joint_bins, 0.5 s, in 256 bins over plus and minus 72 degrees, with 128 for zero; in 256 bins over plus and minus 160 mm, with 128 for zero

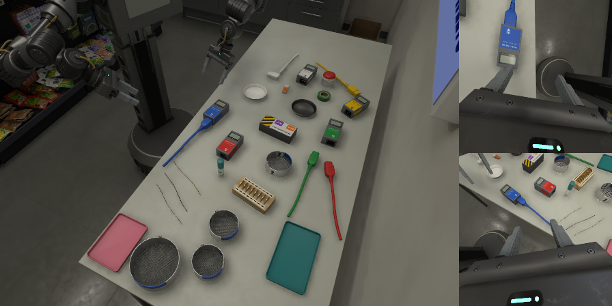R joints 51 65 -27 113 -76 8 -113, 523 -340 274, 40 59 -70, 87 -47 11, 58. L joints 75 22 -73 98 -79 0 -97, 497 41 154, -8 -45 -89, -98 -14 15, 86. Torso joints 762. Base. Camera 1329 -644 944, -46 43 -78, 69 73 0

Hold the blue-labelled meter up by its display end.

167 104 81 101 122 140 104 134 147 100 92 93 128 129 128 199 128 128 128 128
